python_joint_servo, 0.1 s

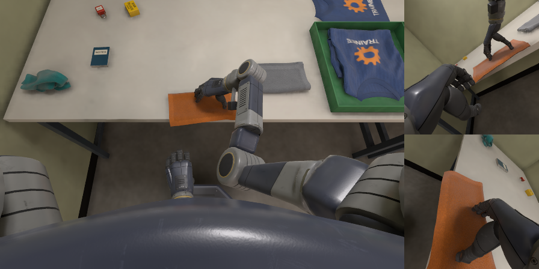R joints -43 32 61 65 9 -79 -88, 495 -36 19, 0 0 -100, 30 95 0, 96, tips 15 -9 123, 21 105 125, 4 105 125, -13 105 122, -28 103 103. L joints -59 -25 -28 99 102 90 -76, 234 55 67, 49 7 -87, -86 -12 -50, 44, tips 14 -18 124, 21 -77 125, 4 -76 125, -13 -77 122, -28 -79 109. Torso joints 684. Base. Head 0 69. Camera 88 1 719, 36 0 -93, 0 -100 0
right.servo_j([-0.757, 0.565, 1.056, 1.129, 0.163, -1.380, -1.529])
right.gripper.move(0.096)
right.move_thumb(0.015, -0.009, 0.123)
right.move_index(0.021, 0.105, 0.125)
right.move_middle(0.004, 0.105, 0.125)
right.move_ring(-0.013, 0.105, 0.122)
right.move_little(-0.028, 0.103, 0.103)
left.servo_j([-1.025, -0.435, -0.492, 1.724, 1.776, 1.567, -1.318])
left.gripper.move(0.044)
left.move_thumb(0.014, -0.018, 0.124)
left.move_index(0.021, -0.077, 0.125)
left.move_middle(0.004, -0.076, 0.125)
left.move_ring(-0.013, -0.077, 0.122)
left.move_little(-0.028, -0.079, 0.109)
torso.move(0.684)
base.move(0.000, 0.000, 0.000)
head.move(-0.001, 1.200)

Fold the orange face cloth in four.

right.servo_j([-0.803, 0.528, 1.079, 1.176, 0.175, -1.366, -1.479])
right.gripper.move(0.095)
right.move_thumb(0.016, -0.006, 0.124)
right.move_index(0.021, 0.103, 0.125)
right.move_middle(0.004, 0.104, 0.126)
right.move_ring(-0.013, 0.104, 0.122)
right.move_little(-0.028, 0.102, 0.104)
left.servo_j([-1.025, -0.435, -0.491, 1.725, 1.776, 1.567, -1.319])
left.move_thumb(0.015, -0.018, 0.124)
left.move_index(0.021, -0.076, 0.125)
